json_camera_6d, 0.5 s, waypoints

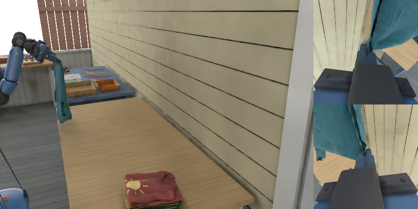R -573 -250 1626, 77 39 50, 48 -87 -6, 4. L -696 -335 1880, 77 40 49, -48 87 6, 5. Base. Camera 753, -3 -94 -33
{"right": {"position": [-0.573, -0.250, 1.626], "rotation": [-0.413, -0.284, 0.865, 0.481, -0.875, -0.058], "gripper": 0.004}, "left": {"position": [-0.696, -0.335, 1.880], "rotation": [0.408, 0.286, -0.867, -0.485, 0.873, 0.060], "gripper": 0.005}, "base": [0.000, 0.000, 0.000]}

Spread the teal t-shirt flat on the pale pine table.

{"right": {"position": [-0.570, -0.250, 1.628], "rotation": [-0.412, -0.283, 0.866, 0.483, -0.874, -0.056], "gripper": 0.000}, "left": {"position": [-0.693, -0.334, 1.882], "rotation": [0.408, 0.285, -0.867, -0.487, 0.871, 0.058], "gripper": 0.000}, "base": [-0.008, 0.000, -0.001]}
